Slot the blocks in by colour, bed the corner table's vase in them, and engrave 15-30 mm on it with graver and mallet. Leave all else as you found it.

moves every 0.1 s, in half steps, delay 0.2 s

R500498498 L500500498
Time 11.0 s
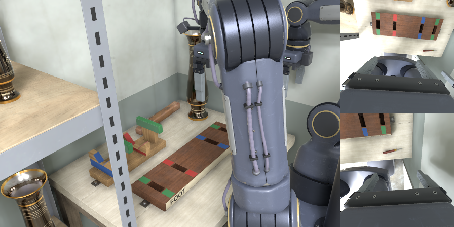C530 R585616474500600500566500575110e641547421 L520594433500600500565500576110e521536355

hold
R500498500
R498496502e486492491
R497494507e473486485
R496492509e466484484
R494492511e462484485
R494494513e458482486
R493494516e457482488
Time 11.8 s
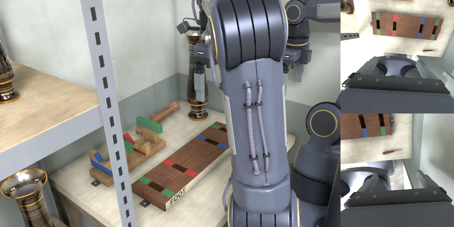C530 R585615476500600500566500575110e636545418 L520594433500600500565500576110e521536355

R493496518e456484492
R495498515e460488496
R496498513e469490498
R498498509e478492500
R499498504e488496500
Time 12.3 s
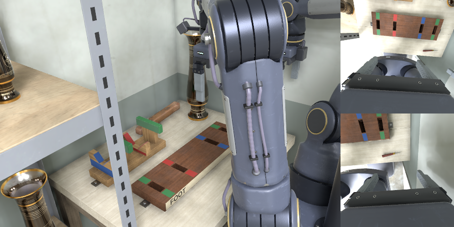C530 R583614480500600499566500575110e625540416 L520594433500600500565500576110e521536355

Re494498499
hold
hold
hold
hold
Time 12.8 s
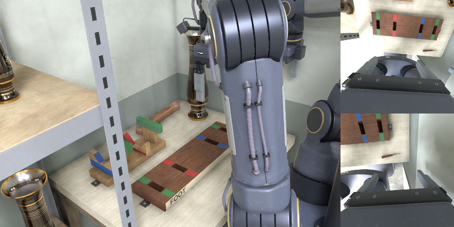C530 R583614482500600500566500575110e622539416 L520594433500600500565500576110e521536355

hold
hold
R502498498
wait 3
R472486493501500504460 L475482499500500500460
R440470487500498508460 L449468500500500500460
R413464484500496518460 L422466505500500500460
R402466487500494529500 L406474510
R402470489499494535460 L396482512500500500460
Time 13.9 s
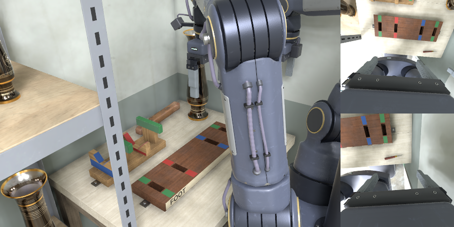C530 R577610481497600500565502576110e622539417 L515591433500600500565500576110e520536355

R410476489499494539460 L397492514500500500460
R420482489499494539473 L399502516500500500470
R425482490499492539500 L399512514
R427484494499492539500 L403524513
R429486492499494539500 L403534513502500502500
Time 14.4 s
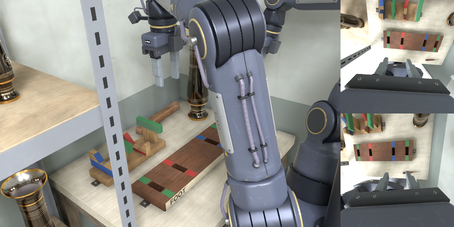C530 R554604478471596499559519579047e625539422 L491587436500600500566500576050e515538364

R429488492499494539500 L406548510
R425488492500494541500 L416556506
R423490493499494539500 L441554499
R419492492499494539500 L464546495
R409496491501494536500 L485526495
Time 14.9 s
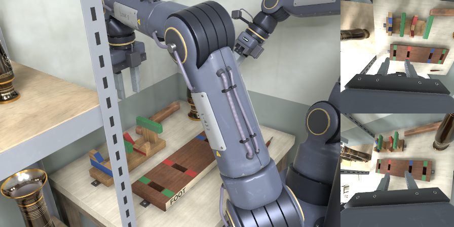C530 R532600477437577495542539582042e626540428 L463598440501600500566500575042e506543375

R398500491500496533500
R393510493500498520500
R391518493
R395526494501502496500
R399534495501504484500
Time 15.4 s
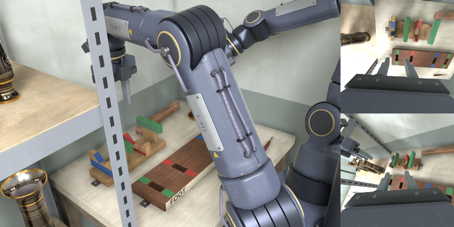C530 R510600475418557492526549583042e620540446 L458605440500600500566500576042e504544376

R409540495501506473500
R424544497503508465500e389506518
R438544498505508462500
R447544500505510462500
R456546503503510463500
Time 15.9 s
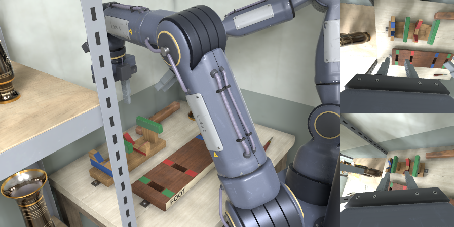C530 R482610475429570495537543582042e596543464 L458605440500600500566500576042e504544376

R460548502503508463500
R462552501503508463500
R465554501503508463500
R465560501503508463500
R467566500501506463500
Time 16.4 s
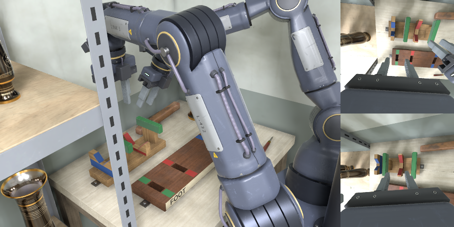C530 R469623475457590501555525580042e568548462 L458604440500600500566500576042e504544376

R472580501501506465500
R474592501502506469500
R482584500502504481500
R492572500500502490500
R498540502
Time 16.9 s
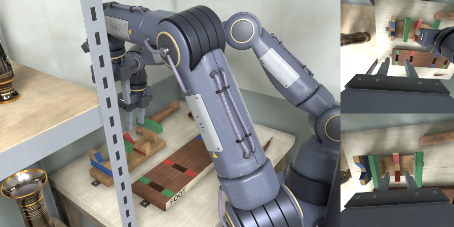C530 R460644476490599504565503576042e541566459 L458605440500600500566500576042e504544376

hold
R502498500
hold
hold
hold
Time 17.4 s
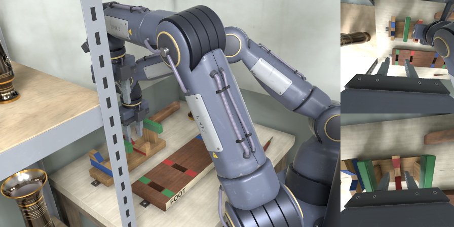C530 R459654476495600504565500576042e536572459 L458604440500600500566500576042e504544376

L504498499
R504496499
hold
R502498500
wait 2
R502522500502502500500
R504546499
R504550497
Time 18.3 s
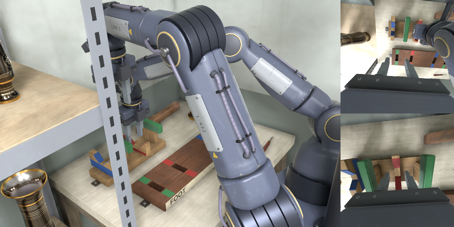C530 R459654476495600504565500576042e536572459 L458604440500600500566500576042e504544376

R502538500
R502520500
hold
hold
hold
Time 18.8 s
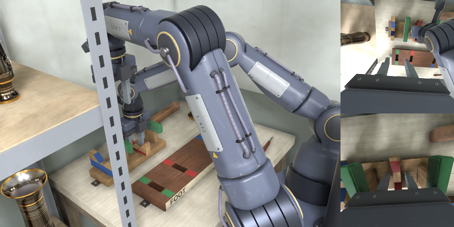C530 R459664476495600505566499575042e533575459 L458604440500600500566500576042e504544376

R502498500500500500460
R502498500500500500460
R502500500500500500460
hold
R502498500500500500465
hold
R502494498
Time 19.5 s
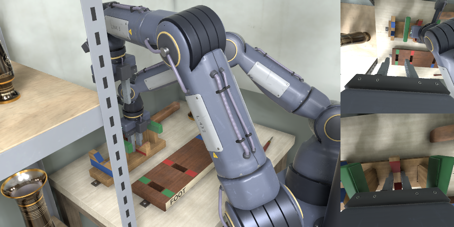C530 R459664476495600505566499575020e533576459 L458604440500600500566500576042e504544376

R502478498
R502460500
R506442501498500500500
R515430501496498501500
R536424495492494500500
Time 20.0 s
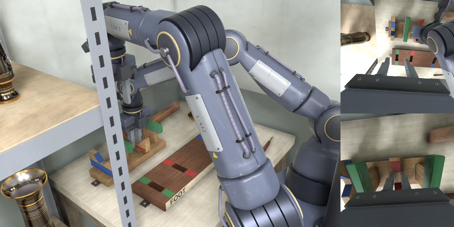C530 R459660476495600505566499575019e534574459 L458604440500600500566500576042e504544376

R558424486487492498500 L502502502
R578438470485492497500 L495520517
R587458454485492497500 L485540538
R584480443489494498500 L477560551
R582492431496498499500 L473574560
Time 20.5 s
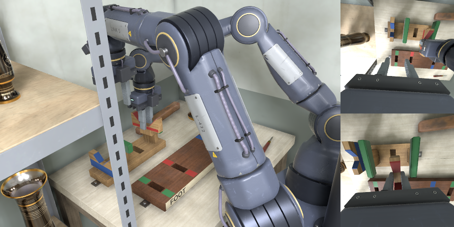C530 R472640472496600495562507578019e547561461 L457607442500600500566500576042e503545377

R577504424504502499500 L475580560
R568516423513506502500 L476584556
R551538429515508501500 L479590547
R533558440515508501500 L483590536500500502500
R515566462510506500500 L488580523
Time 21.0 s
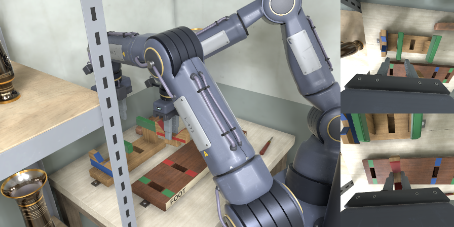C530 R491641455495600496562506578019e564547455 L451626457500600500566500576042e496556394

R503558483 L496562511e495524525
R499534496502502502500 L501536504
hold
R502498498 L504498497
hold
